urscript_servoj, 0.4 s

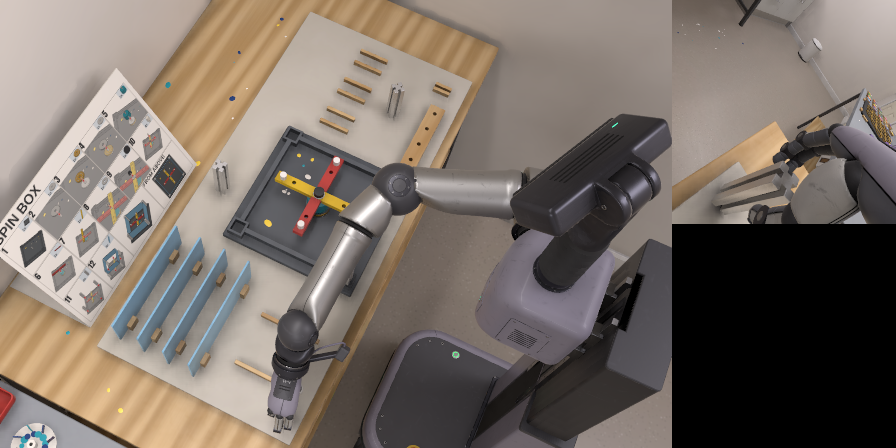R joints 90 -15 71 71 -69 -37 -25, 356 307 101, 0 0 -100, -18 98 0, 39, tips 12 13 104, 20 65 105, 5 65 105, -9 34 55. Torso joints 802. Base. Camera 227 587 1608, 13 -40 -91, -90 -43 6
servoj([1.5652, -0.2570, 1.2437, 1.2464, -1.2049, -0.6508, -0.4283])
rq_move(130)
set_thumb([0.012, 0.013, 0.104])
set_index([0.020, 0.065, 0.105])
set_middle([0.005, 0.065, 0.105])
set_ring([-0.009, 0.034, 0.055])
set_torso([0.802])
set_base([0.000, 0.000, 0.0000])

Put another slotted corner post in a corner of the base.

rq_move(164)
set_thumb([0.012, 0.019, 0.104])
set_index([0.020, 0.059, 0.105])
set_middle([0.005, 0.059, 0.105])
set_ring([-0.008, 0.034, 0.055])
